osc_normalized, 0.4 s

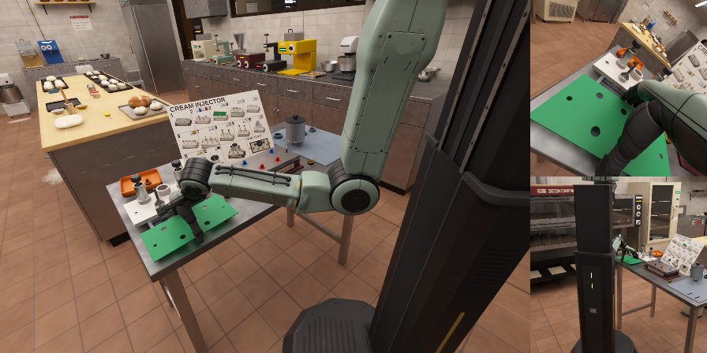R 562 -51 21, 2 -3 -100, 74 -67 3, 115, tips 20 -20 144, 27 132 146, 5 129 149, -16 132 142. Base. Camera 211 472 535, 16 -83 -53, -99 -15 -6

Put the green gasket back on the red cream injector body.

[-0.011, -0.026, 0.195, 0.000, 0.000, 0.000, -1.00, -0.007, -0.006, 0.001, 0.001, -0.006, 0.002, 0.000, 0.000, 0.000, 0.000, 0.000, 0.000, 0.000, 0.000, 0.000]
